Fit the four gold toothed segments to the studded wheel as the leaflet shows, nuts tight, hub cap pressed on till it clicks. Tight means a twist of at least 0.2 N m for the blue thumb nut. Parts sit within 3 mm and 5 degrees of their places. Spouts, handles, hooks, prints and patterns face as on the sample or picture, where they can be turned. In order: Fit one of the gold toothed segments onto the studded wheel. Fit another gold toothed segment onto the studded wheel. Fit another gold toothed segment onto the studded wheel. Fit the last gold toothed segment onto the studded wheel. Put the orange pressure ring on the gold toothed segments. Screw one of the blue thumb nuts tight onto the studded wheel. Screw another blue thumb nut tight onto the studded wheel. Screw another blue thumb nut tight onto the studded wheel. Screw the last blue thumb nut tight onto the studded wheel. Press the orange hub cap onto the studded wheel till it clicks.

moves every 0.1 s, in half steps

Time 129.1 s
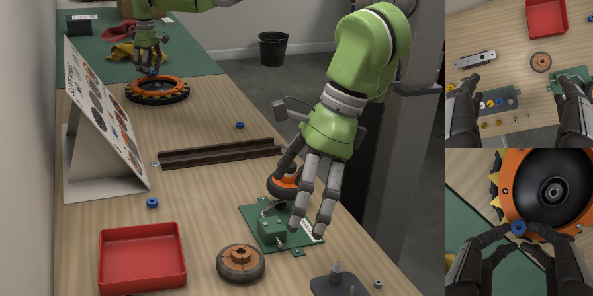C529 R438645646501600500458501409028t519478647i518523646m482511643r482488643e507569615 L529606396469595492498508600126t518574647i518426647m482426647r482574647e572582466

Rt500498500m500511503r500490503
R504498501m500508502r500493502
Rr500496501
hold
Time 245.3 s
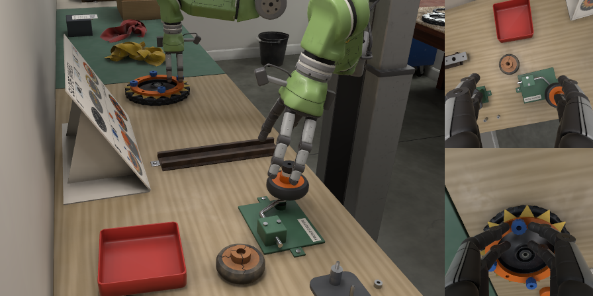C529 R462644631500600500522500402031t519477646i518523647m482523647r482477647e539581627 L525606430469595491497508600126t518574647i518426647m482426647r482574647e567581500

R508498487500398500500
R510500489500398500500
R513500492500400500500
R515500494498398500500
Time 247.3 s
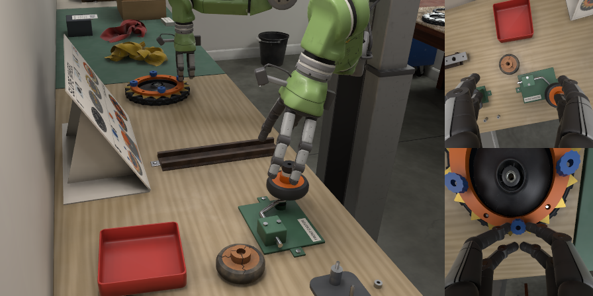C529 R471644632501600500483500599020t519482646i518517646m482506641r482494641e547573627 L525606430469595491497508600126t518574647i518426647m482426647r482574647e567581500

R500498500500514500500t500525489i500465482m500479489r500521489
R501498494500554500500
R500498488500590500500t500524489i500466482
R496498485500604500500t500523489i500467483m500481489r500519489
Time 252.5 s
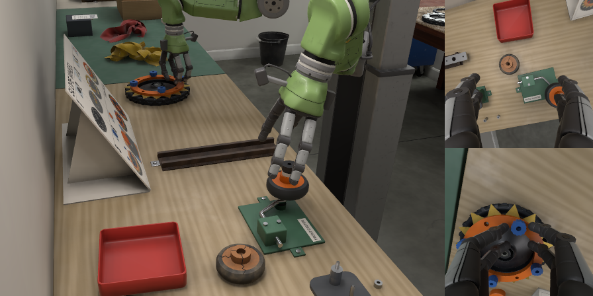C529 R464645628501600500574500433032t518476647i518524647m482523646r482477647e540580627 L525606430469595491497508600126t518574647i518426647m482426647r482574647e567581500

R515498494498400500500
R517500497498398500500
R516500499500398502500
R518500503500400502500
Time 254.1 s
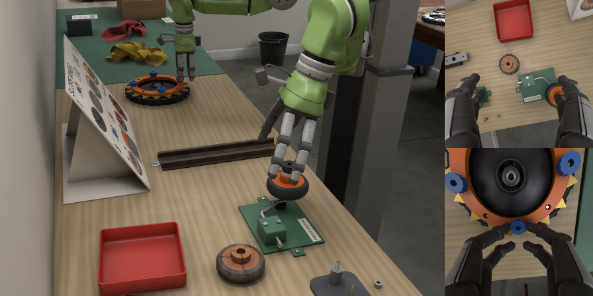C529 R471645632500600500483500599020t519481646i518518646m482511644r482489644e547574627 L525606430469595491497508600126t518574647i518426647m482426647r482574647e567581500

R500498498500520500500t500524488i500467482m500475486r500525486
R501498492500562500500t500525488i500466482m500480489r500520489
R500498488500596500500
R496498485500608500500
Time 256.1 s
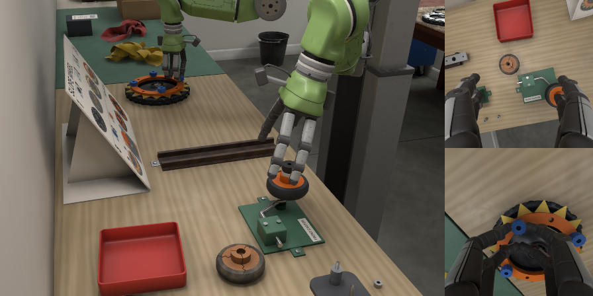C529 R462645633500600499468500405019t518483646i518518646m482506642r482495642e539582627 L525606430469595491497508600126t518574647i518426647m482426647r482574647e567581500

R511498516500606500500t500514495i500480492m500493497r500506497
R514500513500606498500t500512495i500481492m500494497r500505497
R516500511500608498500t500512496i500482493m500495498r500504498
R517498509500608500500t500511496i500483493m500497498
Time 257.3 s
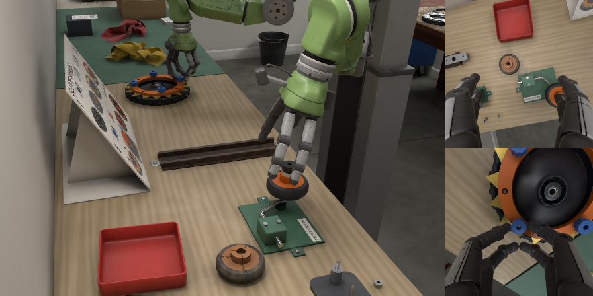C529 R469645636501600500411501545025t518480647i518521647m482508643r482491643e545585627 L525606430469595491497508600126t518574647i518426647m482426647r482574647e567581500

Rt500495500i500504500m500510502r500491502
Rt500497500i500502500m500512503r500489503
R502498500m500511503r500489503
R500498502500484500500m500508502r500492502
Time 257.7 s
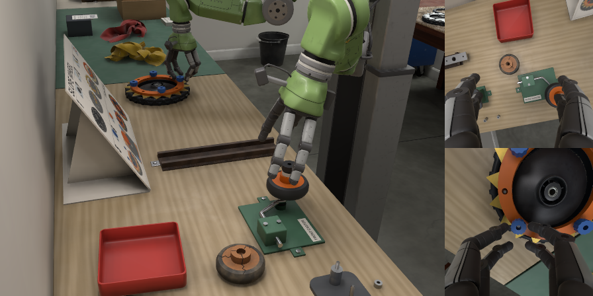C529 R468645636501600500410501543031t518476647i518523647m482519645r482481645e545585627 L525606430469595491497508600126t518574647i518426647m482426647r482574647e567581500

R493500503500446500500
R487500504500412502500m500503501r500497501
R485500504500400502500
R486498502500400500500e484486501
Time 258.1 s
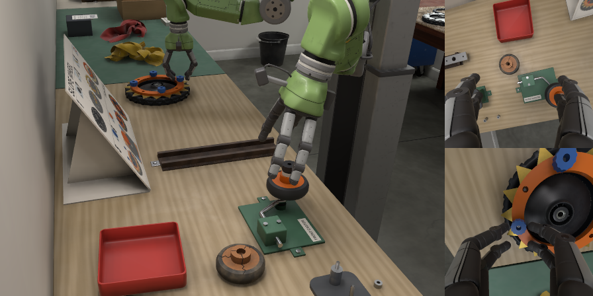C529 R466645636500600500402500482031t518476647i518523647m482523647r482477646e543585627 L525606430469595491497508600126t518574647i518426647m482426647r482574647e567581500

R487498496500398500500
R489498494500398500500
R491500492498398500500
R491500490498398500500
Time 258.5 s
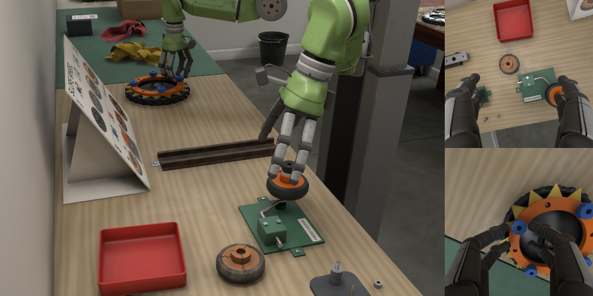C529 R463645634501600499442500418031t518476647i518523647m482523647r482477647e539582628 L525606430469595491497508600126t518574647i518426647m482426647r482574647e567581500

R494500487500398500500
R496498485500400502500
R500498486500400502500
R504500487500400500500
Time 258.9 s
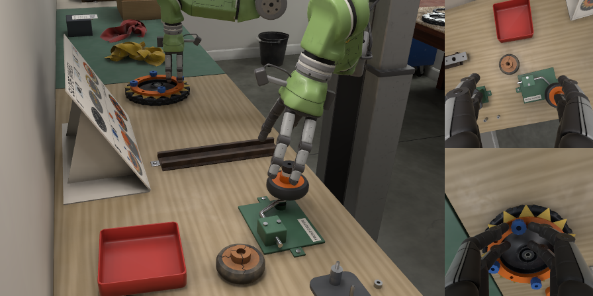C529 R462645631500600500514500401031t518476647i518523647m482523647r482477647e539581627 L525606430469595491497508600126t518574647i518426647m482426647r482574647e567581500

R506500487498398500500
R508498489498398500500
R510498489500398500500
R513500492500398502500
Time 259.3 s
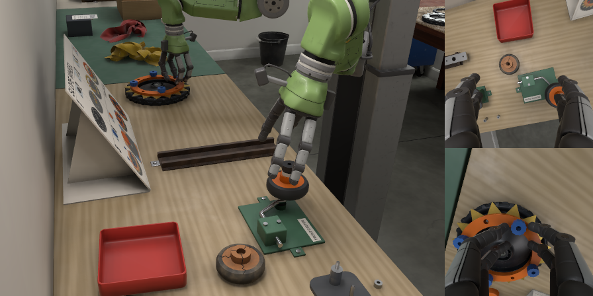C529 R464645628501600500579500439031t518476647i518523647m482523647r482477647e540580627 L525606430469595491497508600126t518574647i518426647m482426647r482574647e567581500

R515500494498398502500
R517500497500400500500
R516500499500400500500
R516500503500398500500
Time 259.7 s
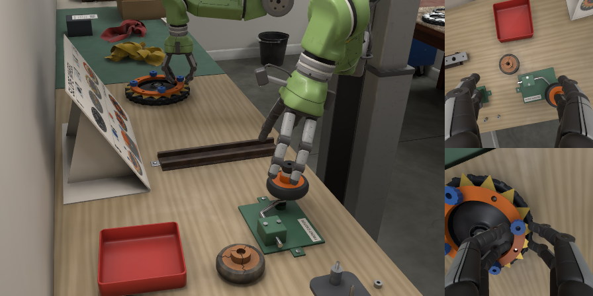C529 R467645627501600500600499500031t518476647i518523647m482523647r482477647e543579627 L525606430469595491497508600126t518574647i518426647m482426647r482574647e567581500

R515498507500398500500
R515500509498398500500
R514500511498398500500
R512498512500400502500
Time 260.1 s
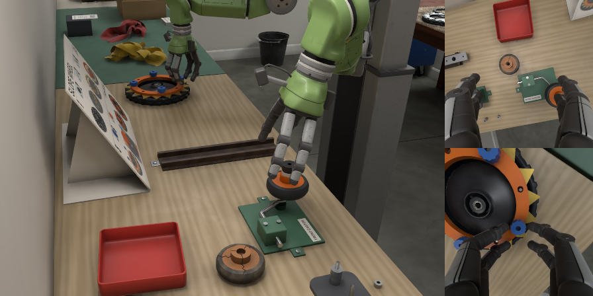C529 R470645629501600500565500576031t518476647i518523647m482523647r482477647e546577627 L525606430469595491497508600126t518574647i518426647m482426647r482574647e567581500

R510500514500400502500
R508500515500398500500t500506500i500495500m500495500r500504500e502484500
R505500517500398500500i500494500r500505500
R504500515500414500500t500506500i500494500m500495500r500505500
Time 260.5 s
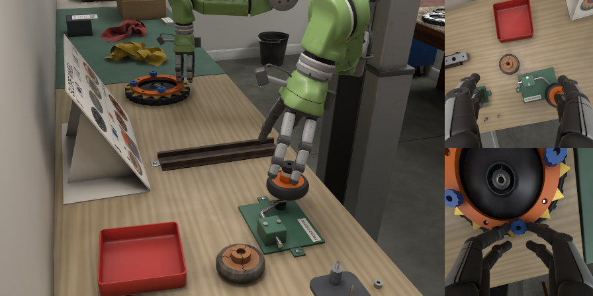C529 R471645632500600500496500600023t518480647i518520647m482519647r482480647e547574627 L525606430469595491497508600126t518574647i518426647m482426647r482574647e567581500

R500500510500454500500t500502499i500498499m500498500r500502500
R499498504500486500500t500509496i500488495m500489496r500510496
Rt500518492i500475489m500477490r500522490
Rt500525488i500466482m500469483r500531483
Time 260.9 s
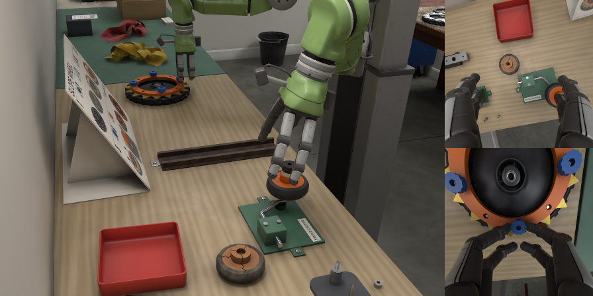C529 R471645632501600500483500599020t518482646i518518646m482506642r482493642e547574627 L525606430469595491497508600126t518574647i518426647m482426647r482574647e567581500

R502498500500518500500i500466482m500476486r500524487
R501498494500558500500t500524489i500467483m500483490r500518491
R500498488500592500500t500523490i500470485m500485492r500515493
R496498487500606502500t501522491i500472487m500486494r500514494
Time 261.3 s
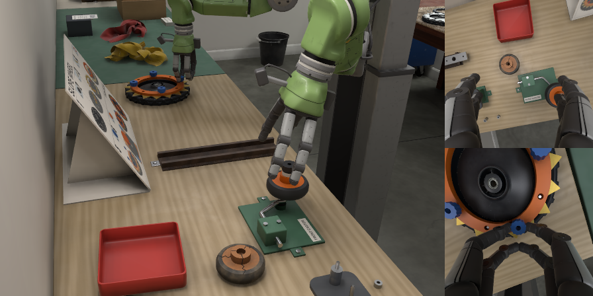C529 R471645630501600500531500595019t518482646i518517646m482505641r482494641e547575627 L525606430469595491497508600126t518574647i518426647m482426647r482574647e567581500

R494498487500608500500t501520491i500473487m500488494r500513494
R491498490500606500500t501519492i500475489m500489495r500511495
R489498492500608500500t500517493i500478490m500492496r500508496
R487498496500608500500t500515494i500480492m500494497r500506497
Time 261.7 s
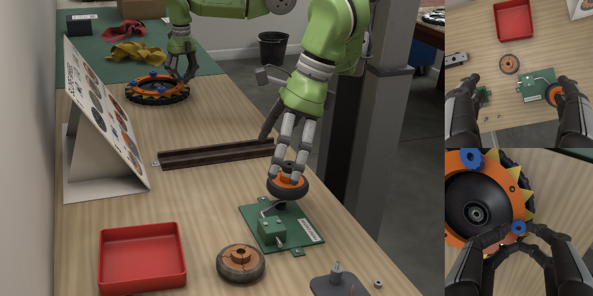C529 R468645627501600499590500543019t518482646i518517646m482506642r482494642e545577627 L525606430469595491497508600126t518574647i518426647m482426647r482574647e567581500

R486498498500608500500t500514495i500482493m500495498r500504498
R486498502502608500500t500513495m500496498
R485500506500608500500i500483494m500497499r500503499
R487500508500608500500t500512496i500484494r500502499
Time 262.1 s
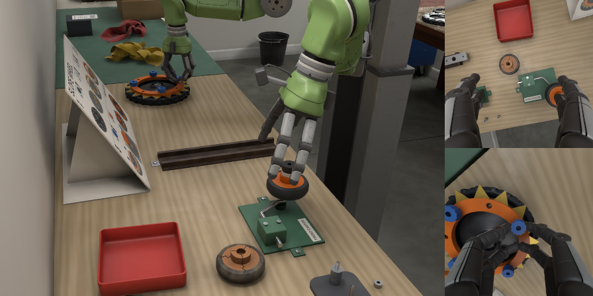C529 R465645627500600499594500465020t518482647i518518647m482506642r482493642e542579627 L525606430469595491497508600126t518574647i518426647m482426647r482574647e567581500

R488498510500608500500m500498499
R489500514500608500500i500485494
R493500515500606498500t500511496i500486495m500499500r500501500
R495498517500606498500t500510496i500487495m500500501r500500501
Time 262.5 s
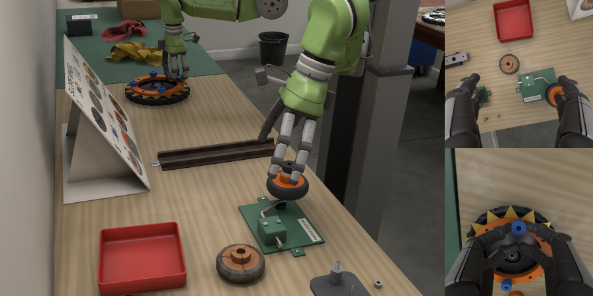C529 R462645630501600500540499408020t518482647i518518647m482507643r482493643e539581627 L525606430469595491497508600126t518574647i518426647m482426647r482574647e567581500

R499500518500608500500t501509497i500488496m500501501r500499501
R503500519500608500500t501508497i500488496m500501500r500498500
R505498517500608500500t501507497i500489496m500502500r500498500
R507500517500608498500t500506498i500490497m500503501r500497501
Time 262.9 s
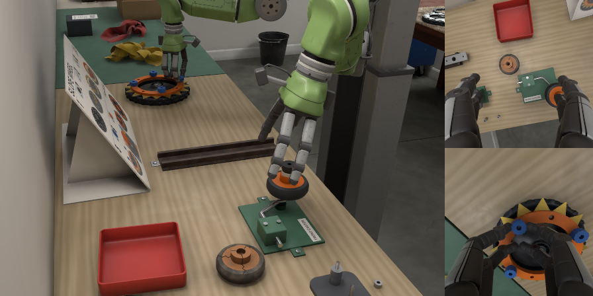C529 R462645633500600499461500408021t518482647i518519647m482508643r482491643e539582627 L525606430469595491497508600126t518574647i518426647m482426647r482574647e567581500

R511500516500608498500t500507497i500488496m500501500r500499500
R514498513502606500500t500510496i500484494m500496498r500504498
R514498511502606500500t500512496i500481493m500493497r500507497
R517500507500608500500t500513495i500480492m500492497r500508497
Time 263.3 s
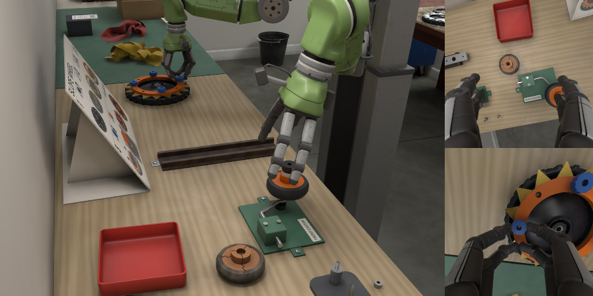C529 R465645636500600500406500465020t518483647i518518647m482506642r482493642e541584627 L525606430469595491497508600126t518574647i518426647m482426647r482574647e567581500

R517500505500608500500
R518500501500608500500t500512495i500482493m500496498r500504498
R516498499500594500500t500507497i500489496m500498499r500502499
R510498500500562500500t500501500i500498500m500499500r500501500
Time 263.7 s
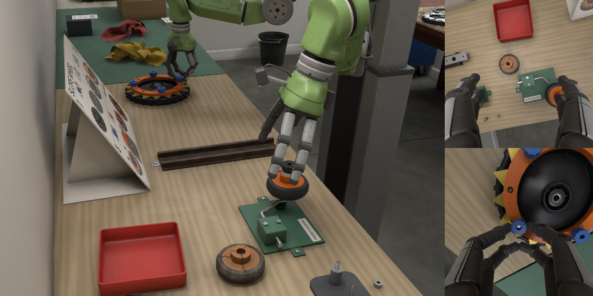C529 R468645636500600500407500536020t518482647i518519647m482506643r482493642e544585627 L525606430469595491497508600126t518574647i518426647m482426647r482574647e567581500

R506500501500534500500t500499500i500501500m500501500r500499500
Rt500499500i500501500m500502500r500498500
Rt500498500i500502500m500502500r500498500
Rt500498500i500502500m500503500r500497500
Rt500495500i500505500m500510502r500491502
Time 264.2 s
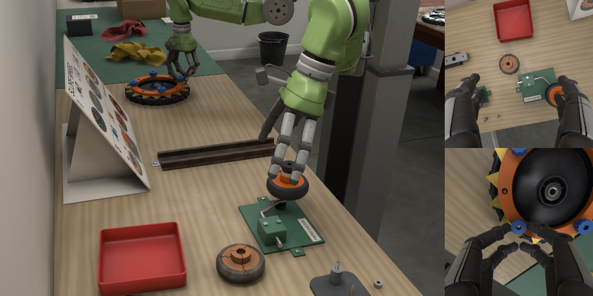C529 R469645636500600500410500545026t518479647i518521647m482508643r482491643e545585627 L525606430469595491497508600126t518574647i518426647m482426647r482574647e567581500

Rt500497500i500504500m500512503r500489503
Ri500502500m500511503r500489503
R500498502500488500500m500508502
R493498503498450500500r500495501
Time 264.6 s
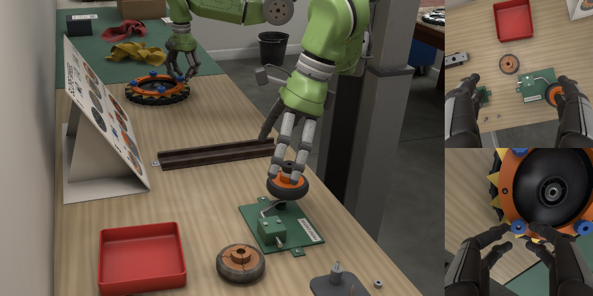C529 R468645636500600500409500541032t518476647i518524647m482520646r482480646e545585627 L525606430469595491497508600126t518574647i518426647m482426647r482574647e567581500

R489500504498416500500t501500500
R487500504500400500500
R486500500500398502500
R487500496500398500500m500501500e486486502
